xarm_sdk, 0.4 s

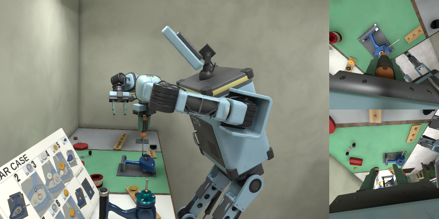R 470 -288 230, 2 56 -83, -100 2 -1, 48. L 382 -60 204, 0 -1 -100, -88 -48 0, 32. Base. Camera 660 1098 540, -30 -93 -19, -95 30 7
right.set_servo_cartesian([469.7, -287.5, 229.6, -179.5, 34.1, -90.6])
right.set_gripper_position(372)
left.set_servo_cartesian([381.8, -60.4, 203.9, 179.8, -0.3, -61.5])
left.set_gripper_position(250)
base.move(0.0, 0.0, 0.0)

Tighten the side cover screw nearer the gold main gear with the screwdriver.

right.set_servo_cartesian([469.8, -287.5, 229.6, -179.5, 34.1, -90.6])
left.set_servo_cartesian([382.2, -59.4, 204.2, 180.1, -0.3, -7.5])
left.set_gripper_position(0)
